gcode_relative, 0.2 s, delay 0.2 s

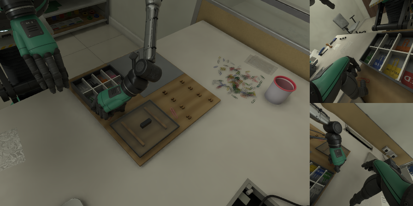R 431 9 207, 0 0 -100, 100 0 0, 96, tips 15 -12 123, 21 106 124, 4 106 125, -13 107 122, -28 104 102. L 498 125 16, -2 -3 -100, 43 90 -4, 16, tips 17 -25 107, 17 -69 108, 6 -43 74, -10 -40 66, -21 -39 60. Camera 892 -104 609, -43 49 -75, 64 76 13

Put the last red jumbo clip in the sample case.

T2 G91 G1 X1.0 Y2.7 Z-5.0 A0.0 B-0.1 C-1.8 S16.2
